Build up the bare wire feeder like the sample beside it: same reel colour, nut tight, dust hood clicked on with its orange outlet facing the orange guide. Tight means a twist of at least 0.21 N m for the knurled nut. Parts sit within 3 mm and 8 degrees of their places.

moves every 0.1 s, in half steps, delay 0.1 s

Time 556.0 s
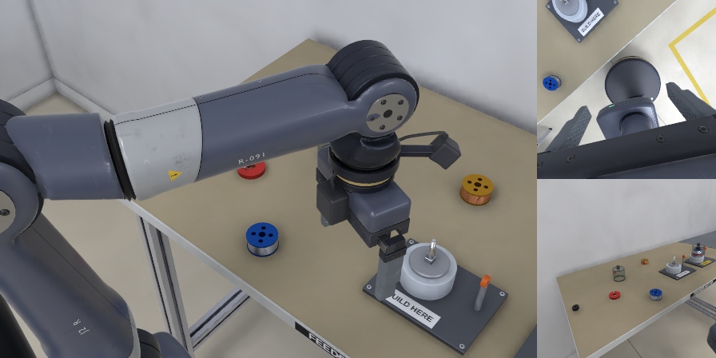C544 R520645368499600499542500409110e440584344

hold
B502505500
B506517500
R500500503 B511532500
B515542500
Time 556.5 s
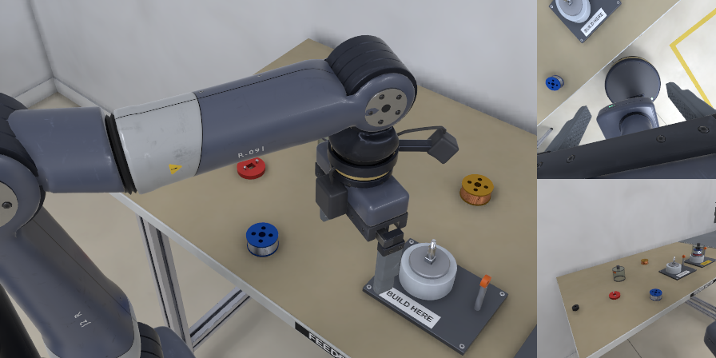C544 R520645371499600500542500409110e440584347

B516544500
B514538500
B509525500
hold
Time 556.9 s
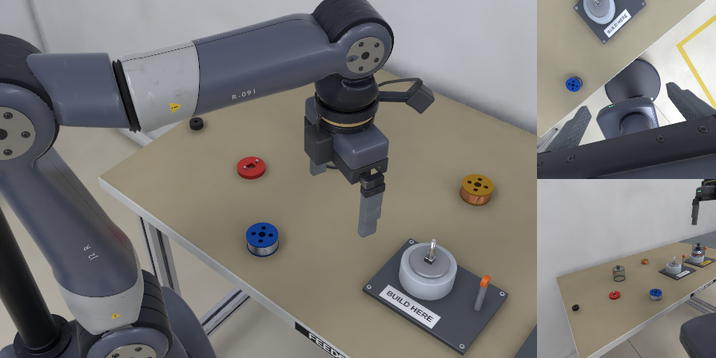C544 R518645393499600499542499409110e438584366

hold
hold
hold
R493512520500500500470
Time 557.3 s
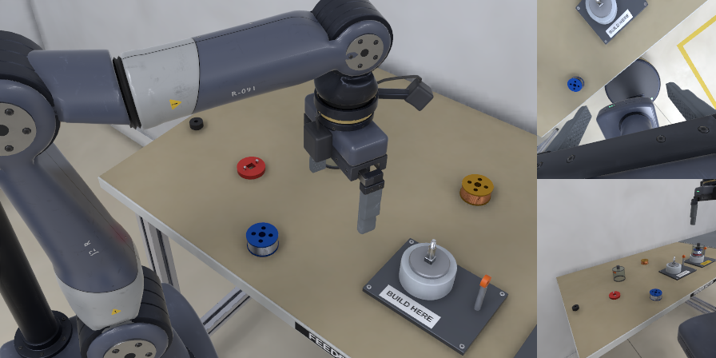C544 R518645393499600499542500409110e438584368

R487526539
R479540560
R474550575
R472556585
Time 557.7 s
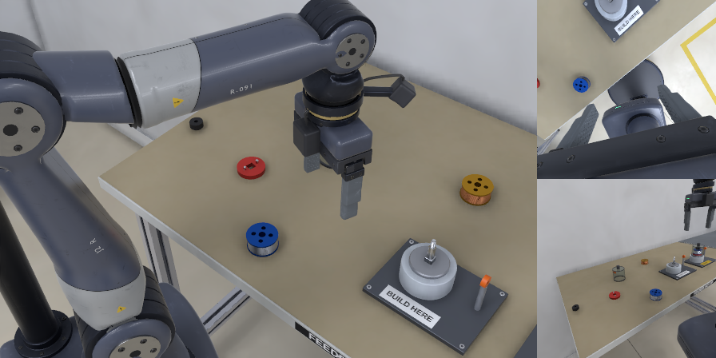C544 R514651403499600499542499409083e438584367

R472558585
R472558585
R471556584503500500500
R469556585
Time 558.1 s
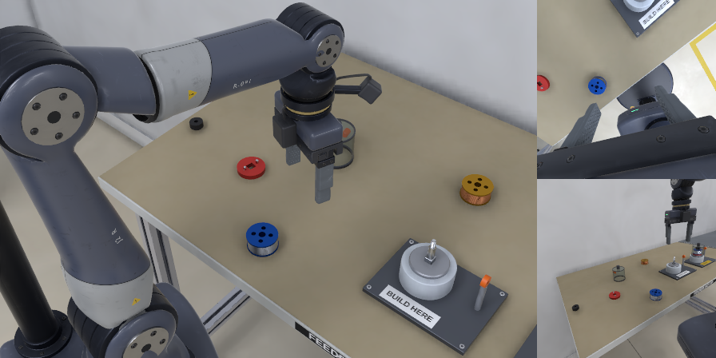C544 R508664421500600498542499409080e444583369

R470556586
R472556585
R472556585
R472556585
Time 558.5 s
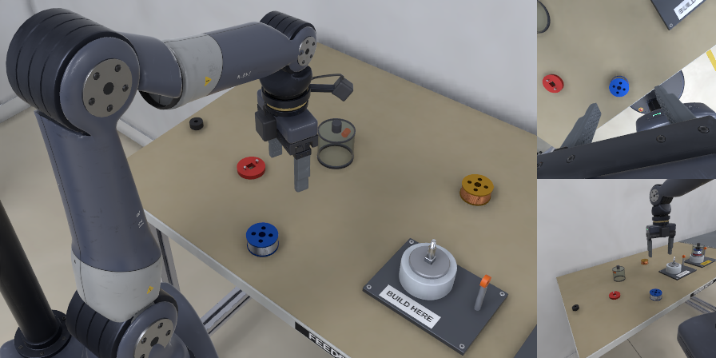C544 R501676439500600499542499409080e452583377

R472556585
R472556585
R472556585
R472556585
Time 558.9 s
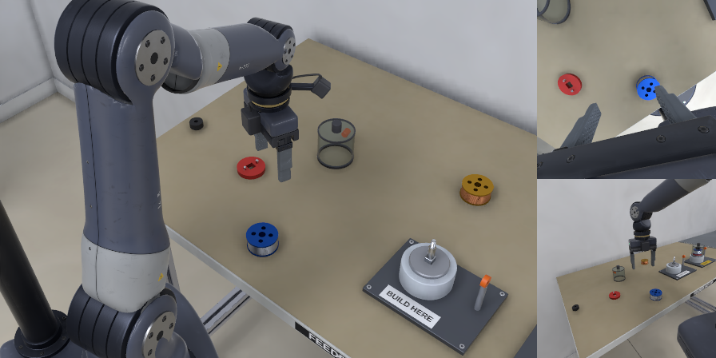C544 R495688457500600499543499409080e459586392

R472554585
R472556585
R471556584
R474552581503500500500
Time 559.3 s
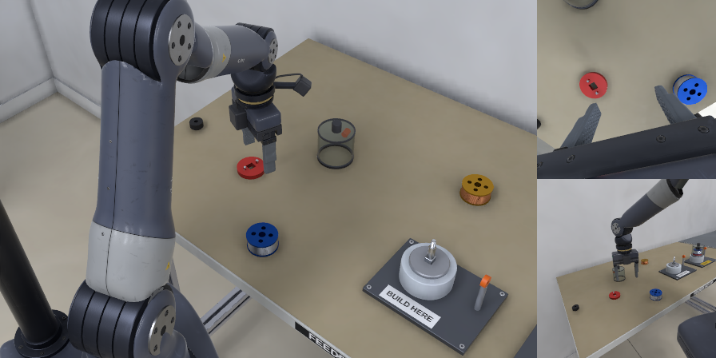C544 R489700476500600499542499409080e463593409

R477548573
R482536554
R487524536
R494510517
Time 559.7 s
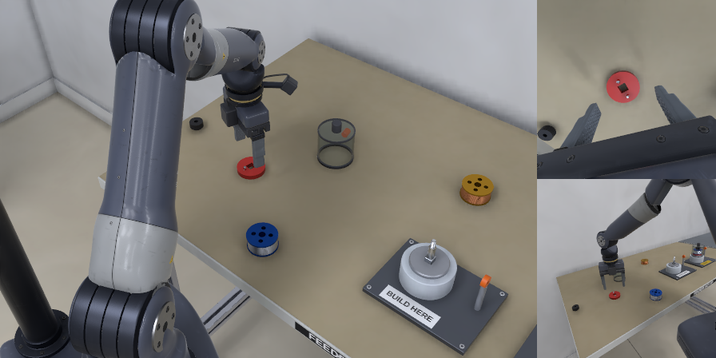C544 R484709489500600499543499409080e463601423

hold
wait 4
R500498497
R502496496
hold
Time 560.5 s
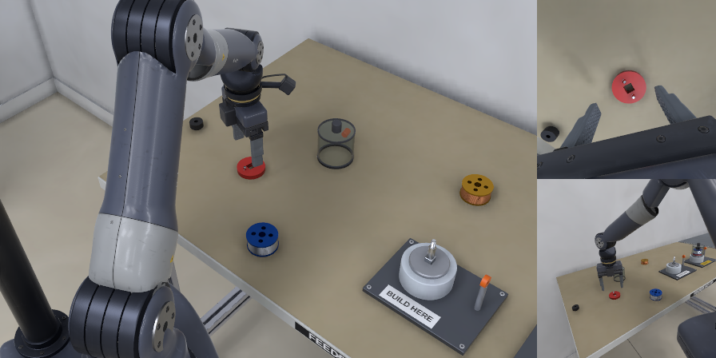C544 R483711491500600500543500410080e463603425

R500498497
hold
hold
R502518496
R505536493
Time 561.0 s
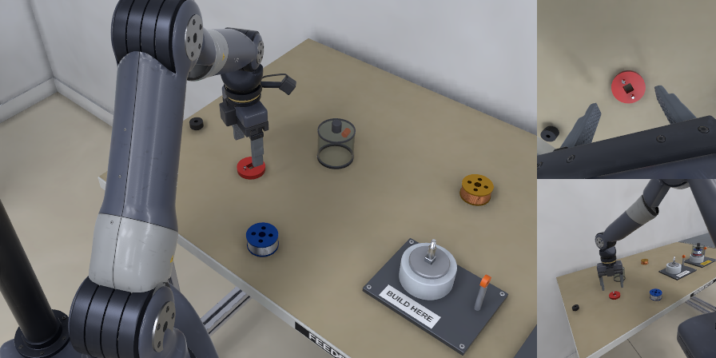C544 R484711491500600500543500410080e463603425

R505542493
R502538496
R500532497
R500524497
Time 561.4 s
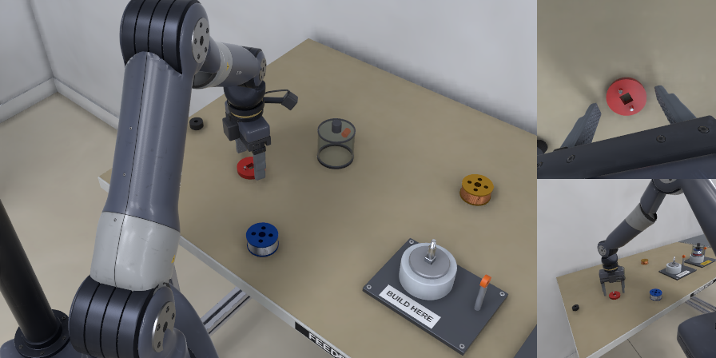C544 R484720490500600500543500410080e465606428

R501512499
hold
hold
R499498499
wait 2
R500498497500500500460
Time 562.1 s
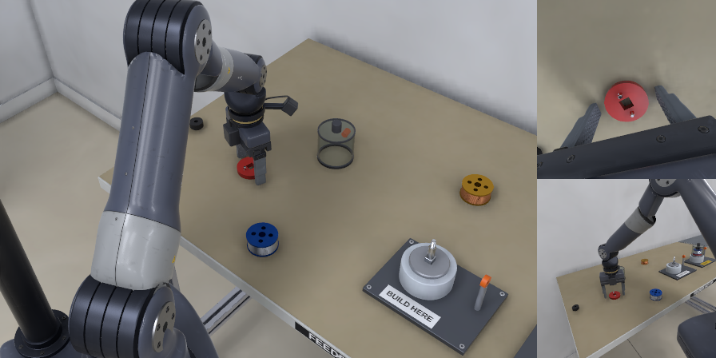C544 R484722490500600500543500410080e465607430

R500498497500500500460
R500500497500500500460
R500500497500500500460
R499498499500500500460
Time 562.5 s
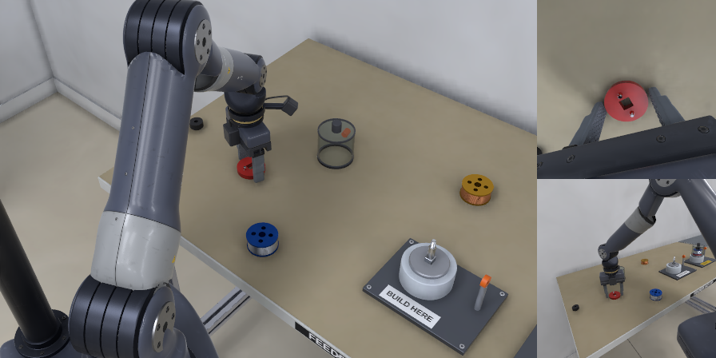C544 R484722490500600500543500410064e465607430

R499498499500500500490
R500498497500500500490
R500498497500500500490
hold
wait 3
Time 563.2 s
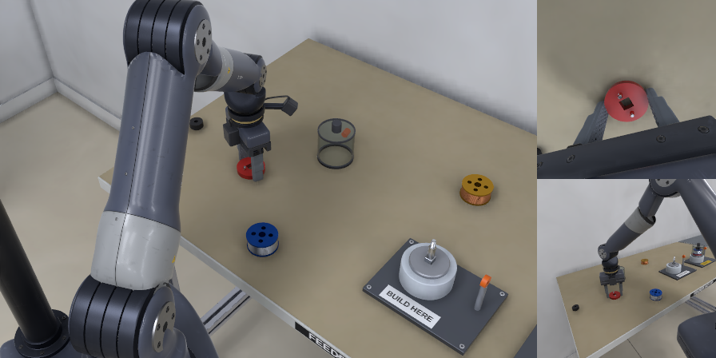C544 R484722490500600499543499410056e465607430

R502474496500506500500
R508446490501514501500
R528432472503526500500
R551434449500534500500
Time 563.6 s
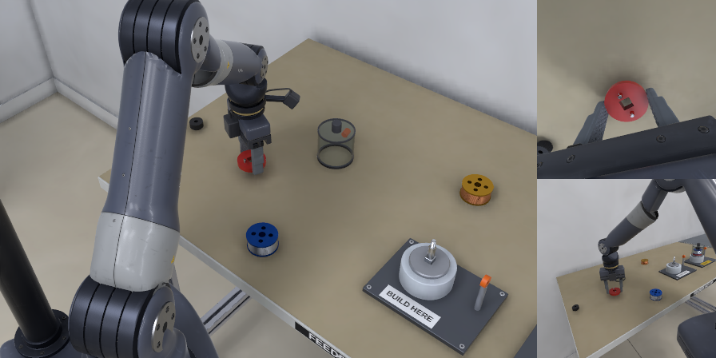C544 R486715489500600500536500407056e465604427

R565448432500538500500
R573466426500538500500
R574474421499538499500
R576474420497538500500
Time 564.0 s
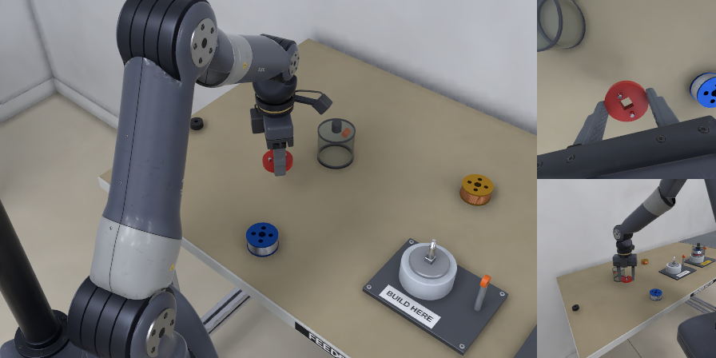C544 R500705475500600501509501400056e468597415

R577474422500538500500
R576476423500538500500
R574476421499538499500
R576476420499538499500
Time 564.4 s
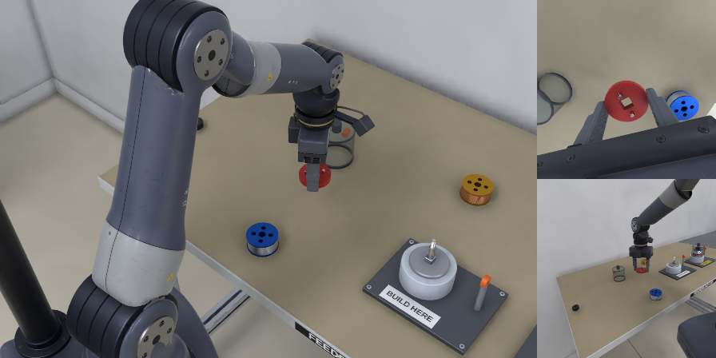C544 R517700459500600500480500402056e473594405

R576474423500538500500
R576474423500538500500
R577474422499538499500
R574476421499538499500
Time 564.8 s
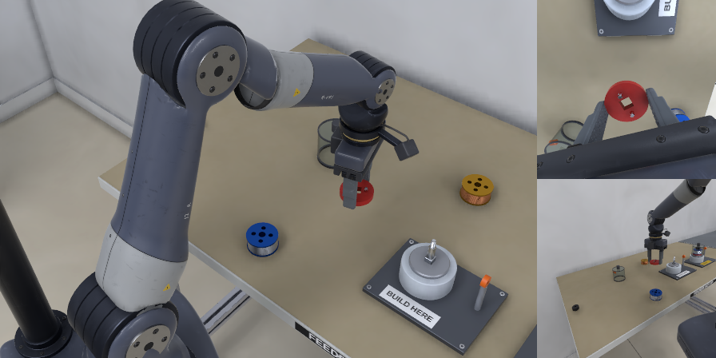C544 R531695444500600501456500410056e477592397

R576476423500538500500
R574476424500538500500
R573478423499536499500
R564486431499534499500
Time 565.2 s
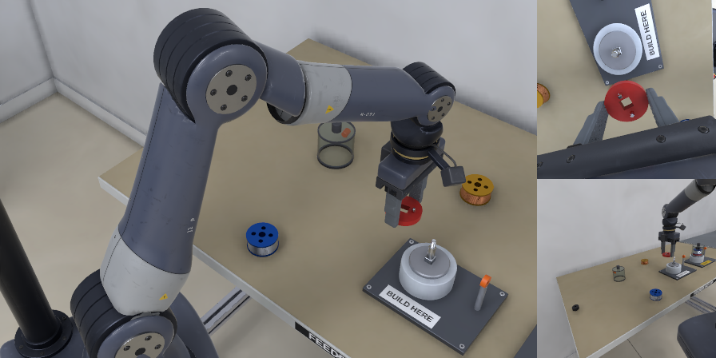C544 R550690426500600501429500429056e482593391

R545506451499526501500
R527520473500518500500
R509518492499508499500
hold
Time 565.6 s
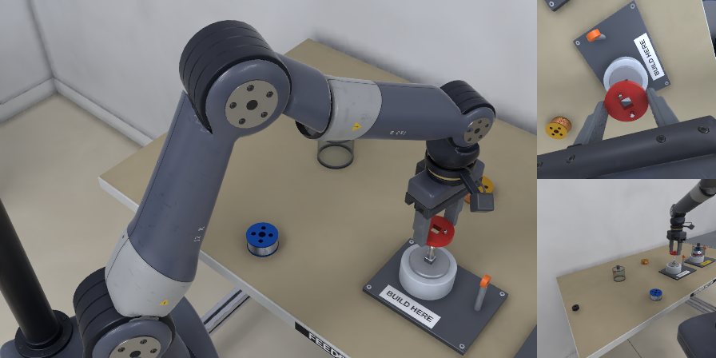C544 R559692417499600500418500443056e488595388

hold
R499498499
R499502499
R499516499
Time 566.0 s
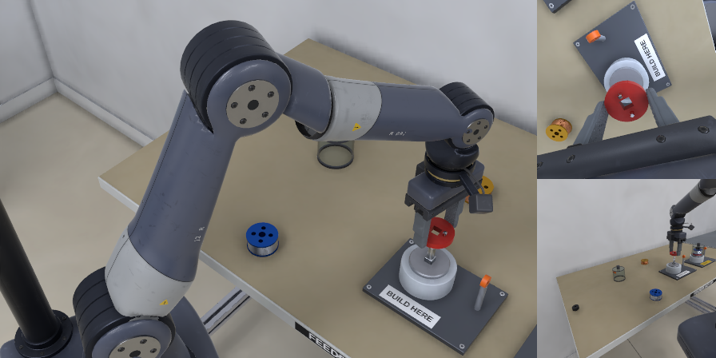C544 R559692417500600500418500443056e489595388

R499532499
R500542500
R499546499
R499540499
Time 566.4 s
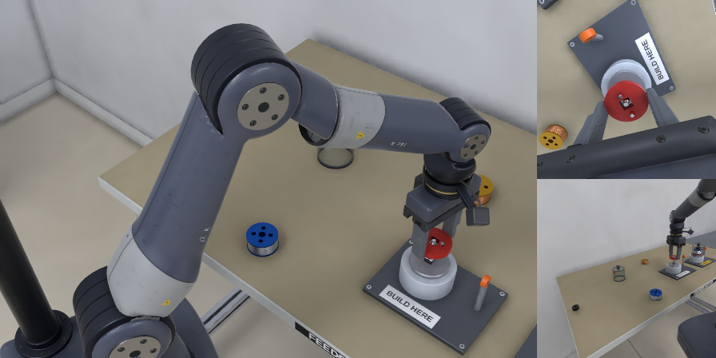C544 R559698417500600500418499443056e491597389

R499536499
R499530499
R499522499
R499512499
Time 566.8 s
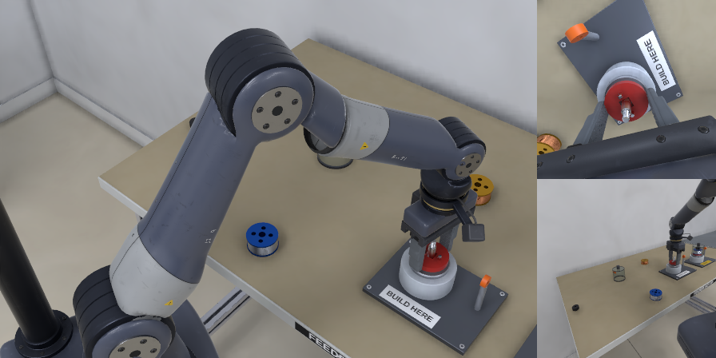C544 R559706417500600500418500443056e495599391

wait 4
R497500500
hold
hold
hold
R499500499500502500514
hold
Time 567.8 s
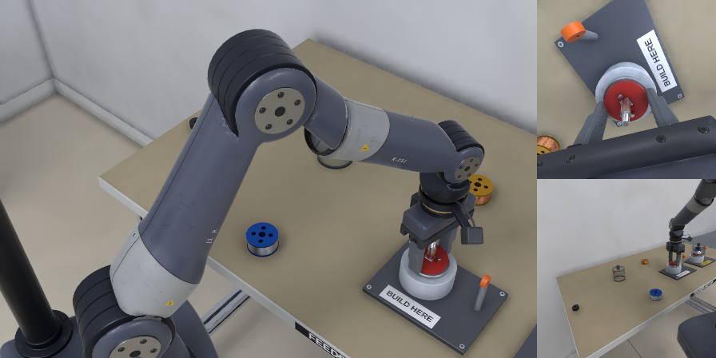C544 R559708417500600500418500443056e495600391

hold
hold
hold
hold
R496474498
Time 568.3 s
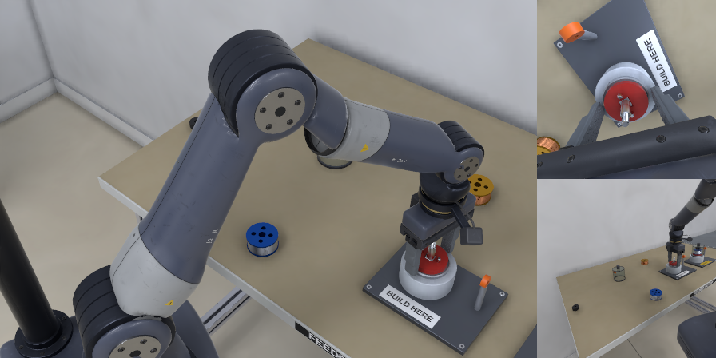C544 R558708417500600499418500443070e495600391

R487452504501500499510
R454458515
R420478525
R404496531
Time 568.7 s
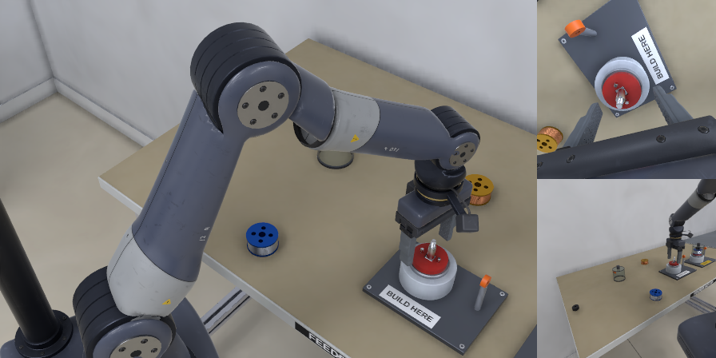C544 R554701419500600500418500443080e489596390

R398506533
R396512535
R398512533
R399512532
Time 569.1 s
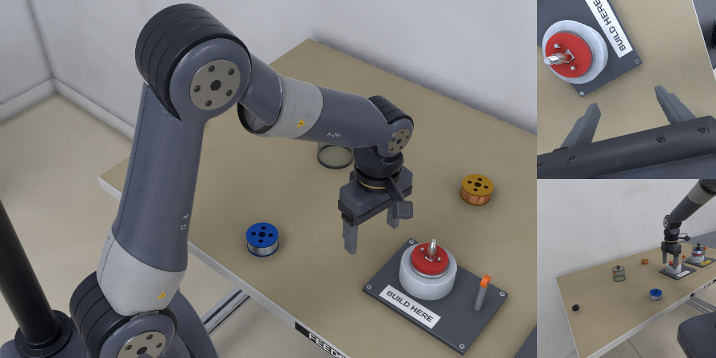C544 R536702425501600500418501443080e477590390

R399512532
R396512535
R398512533
R402512532503500503500
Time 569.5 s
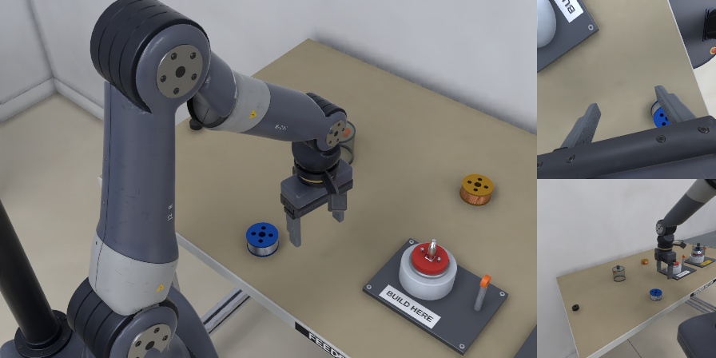C544 R511705433501600500418501443080e467587390

R412510528
R431508522
R454504515
R477502507
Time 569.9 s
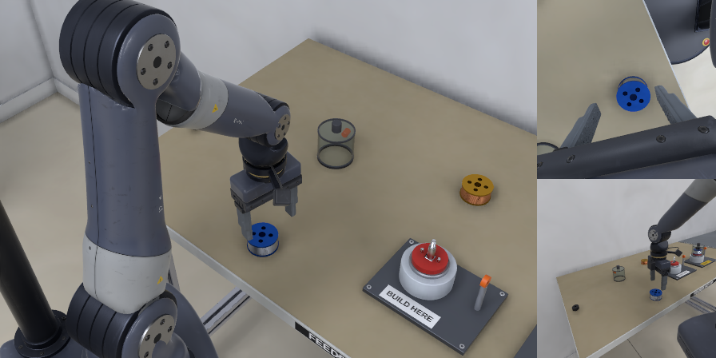C544 R492707439501600500418501443080e460586391

hold
hold
hold
hold
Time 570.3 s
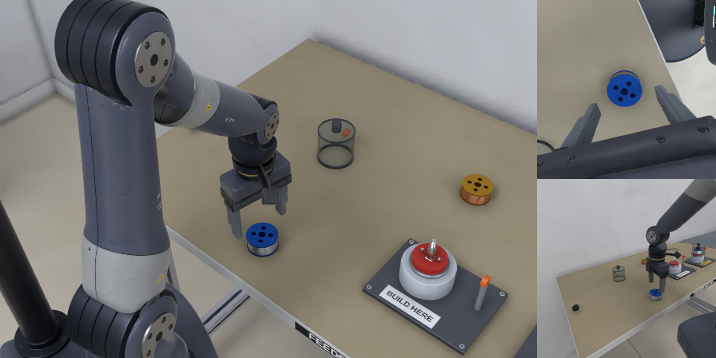C544 R489708440500600500418500443080e459586391

hold
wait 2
R503522500
R506544500
R506552500
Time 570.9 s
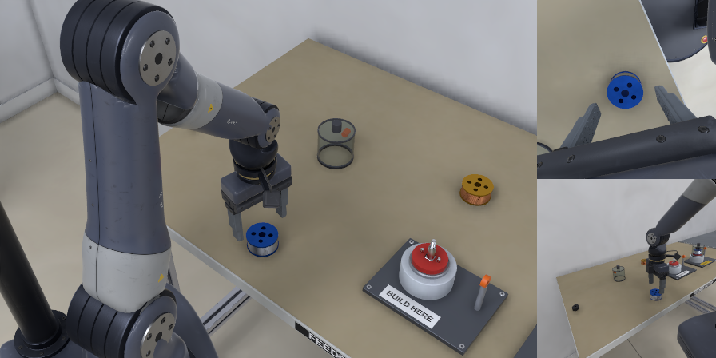C544 R490711440500600500418500443080e460587393

R501550499
R500540497
R500528497
R500514497500500500500
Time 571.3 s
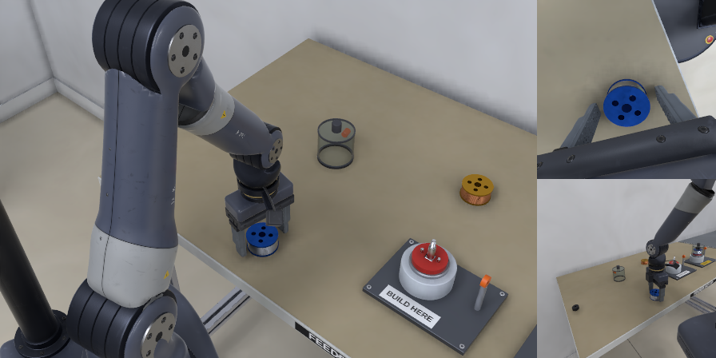C544 R490721440500600500418500443080e466590401

hold
hold
R500498500
R500498500500500500460
R500498500500500500460
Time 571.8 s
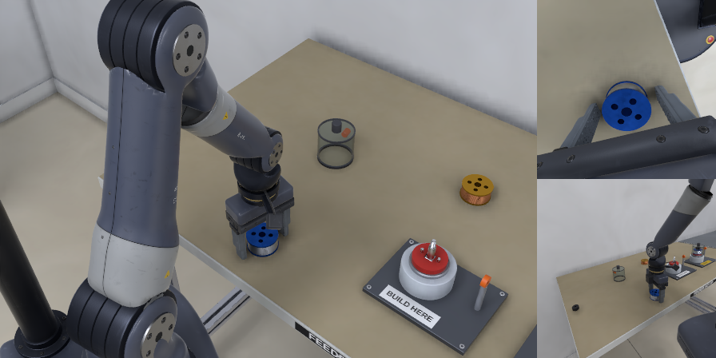C544 R490722440500600500418500443080e467591403

R500498497500500500460
R500500497
hold
R500500500500500500460
R500498500500500500460
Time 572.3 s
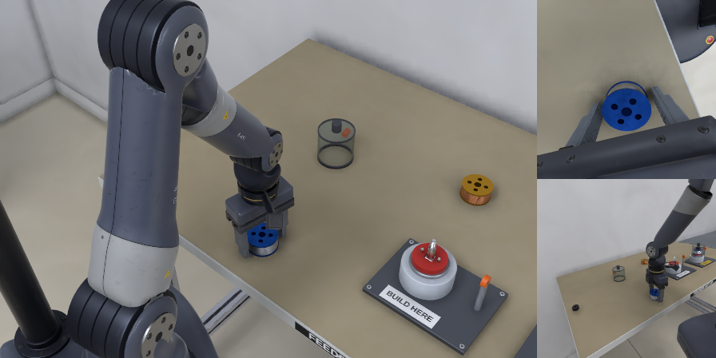C544 R490722440500600500418500443066e467591403

R500498497500500500460
R500498497500500500490
R500498497500500500490
R500500500500500500490
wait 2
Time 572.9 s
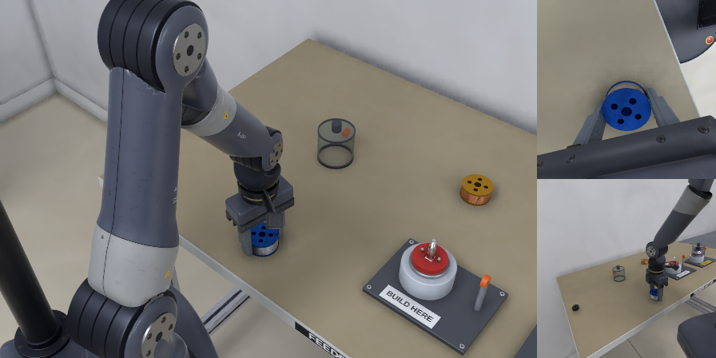C544 R490722440500600500418500443057e467591403

R500498497
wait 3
R503476497500494500500
R509452495500488500500
R529434487501478499500
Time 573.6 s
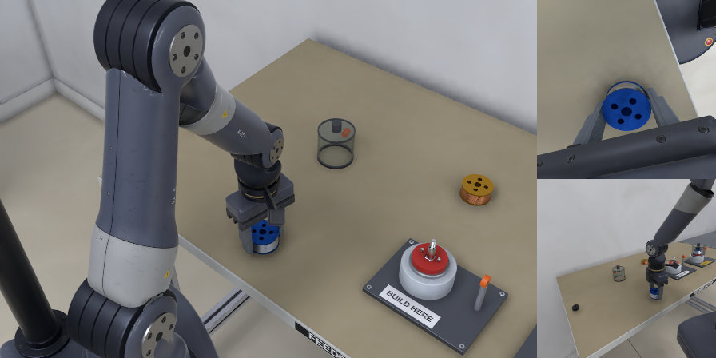C544 R490720440500600500419500442057e466590401

R552430480500470500500
R575442472500466500500
R588458469499466499500
R594466466499466499500
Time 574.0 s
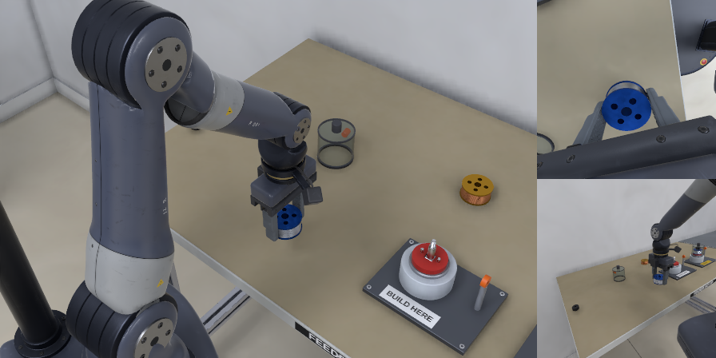C544 R503706436500600501434500425057e464587391

R594468466499466499500
R595470465499466499500
R594470466499466499500
R594470466499464499500
